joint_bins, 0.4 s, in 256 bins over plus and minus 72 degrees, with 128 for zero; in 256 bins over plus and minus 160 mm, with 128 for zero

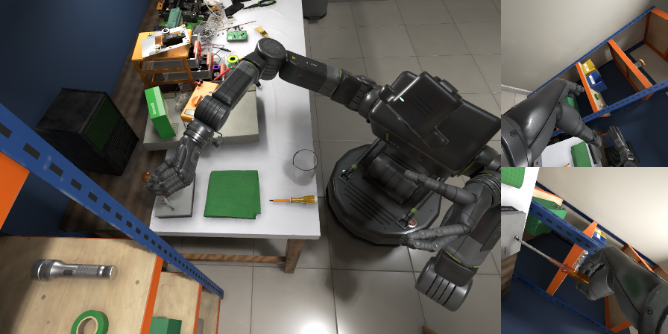R joints -25 131 67 74 90 -23 -68, 841 -340 946, 91 -38 -18, 37 92 -9, 15, tips 15 30 124, 21 60 125, 4 60 124, -12 60 121, -28 57 110. L joints 108 9 -11 136 27 -116 122, 529 99 1047, 57 -82 5, -82 -57 8, 96, tips 15 12 123, 21 -106 124, 4 -106 125, -13 -107 122, -28 -104 102. Torso joints 6. Camera 847 72 1530, -30 -42 -86, -74 67 -7

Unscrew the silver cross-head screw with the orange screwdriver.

102 128 173 102 185 93 43 0 128 128 128 128 128 128 128 128 128 128 128 128 128 128 128 129 128 128 128 128 128 128 255 128 128 128 128 128 128 128 128 128 128 128 128 128 128 128 127
